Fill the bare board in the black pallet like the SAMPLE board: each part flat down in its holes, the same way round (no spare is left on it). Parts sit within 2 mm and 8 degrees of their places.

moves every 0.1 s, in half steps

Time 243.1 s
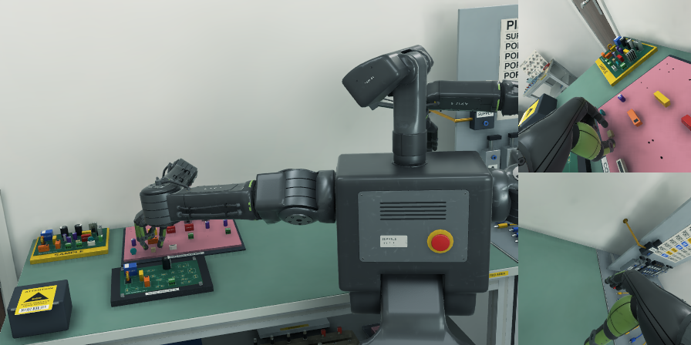C517 R594622655500600500540500591096t515488623i521606624m504606625r487607622l472604602e659579609 L416671657500600500598500518012t515472625i515434626m506456574r490460566l479461559e440616585

L502510499
L502506499
L500502497
hold
Li500501500
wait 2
Lt500494500i500506500
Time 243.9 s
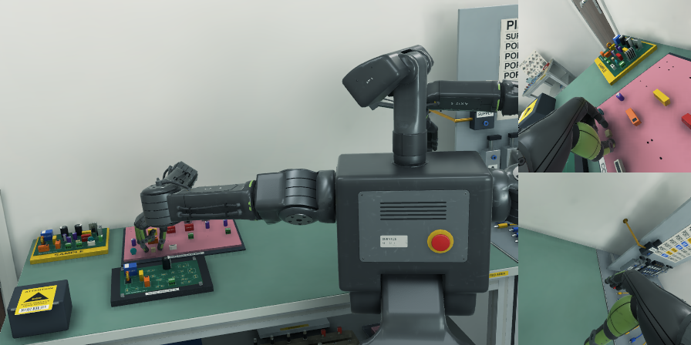C517 R594622655500600500540500591096t515488623i521606624m504606625r487607622l472604602e659579609 L415673657500600500598500518011t515472625i515435626m506456574r490460566l479461559e440617585

hold
Lt500494500i501507500
Lt500494500i501507500
Lt500494500i501507500
L504500499t500498499i501505499
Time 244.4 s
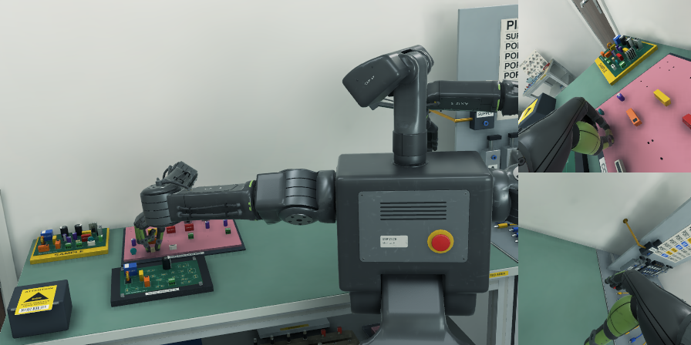C517 R594622655500600500540500591096t515488623i521606624m504606625r487607622l472604602e659579609 L415672657500600500598500518001t515465626i516441627m506456574r490460566l479461559e440617585

Lt500497498i501505498m500500499r500500499l500500499
Lm500500498
Li500503499r500500498
L502498499i500503499l500500499
L502490499
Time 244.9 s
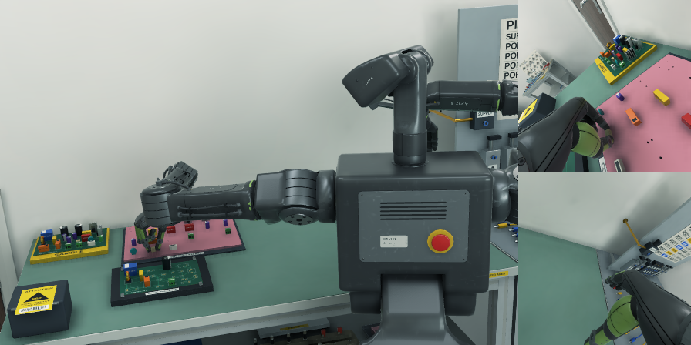C517 R594623655500600500540500591096t515488623i521606624m504606625r487607622l472604602e659579609 L415672657500600500598500518002t515466624i516442626m506456572r490460564l478461558e440617585

L503478497
L503458495
L505438491
L513438472
L522460441
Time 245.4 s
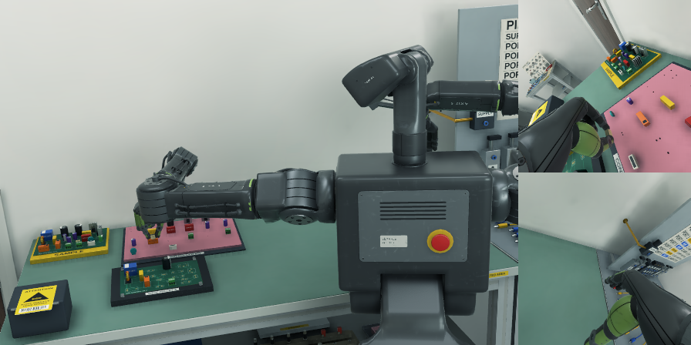C517 R594623655500600500540500591096t515488623i521606624m504606625r487607622l472604602e659579609 L417661653500600500598500518002t515466624i516442626m506456572r490460564l478461558e439613582

L532480412
L542490389500498500500e488424409
L547496377e499426406
L549502373499496498500e507428404
L547508380e515436413
